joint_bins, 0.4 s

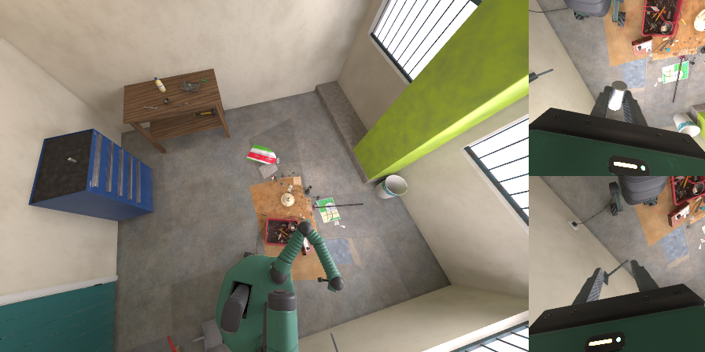R joints 18 6 12 122 -1 46 -6, 416 -236 1082, 9 0 -100, 0 100 0, 55. L joints 76 74 107 131 -77 85 53, 415 229 1063, 21 -2 -98, 9 100 0, 26. Torso joints 703. Base. Camera -41 321 2402, -9 37 -92, 98 20 -1

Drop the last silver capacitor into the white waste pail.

128 127 128 128 128 128 129 127 129 128 128 128 128 128 128 0 128 148 130 134
